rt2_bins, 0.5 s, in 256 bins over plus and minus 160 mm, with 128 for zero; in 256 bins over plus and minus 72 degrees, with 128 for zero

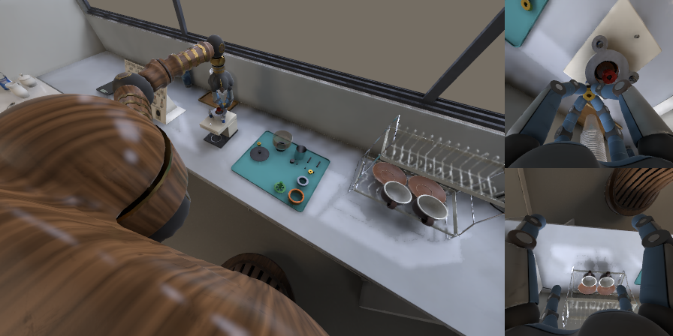R 365 -468 1303, 0 0 -100, 61 79 0, 195, tips 0 -110 179, 109 0 179, 0 109 179, -109 0 179. L 703 669 1074, 0 0 -100, -100 -1 0, 18, tips 0 19 178, 19 0 178, 0 -19 179, -19 0 179. Base. Camera 94 42 1656, 47 33 -82, 57 -82 0

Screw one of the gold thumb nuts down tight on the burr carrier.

0 128 128 128 128 128 128 0 128 128 128 128 128 128 128 128 128 128 128 128 128 128 128 128 128 36 251 128 128 128 128 128 128 128 128 128 128 128 128 128 128 128
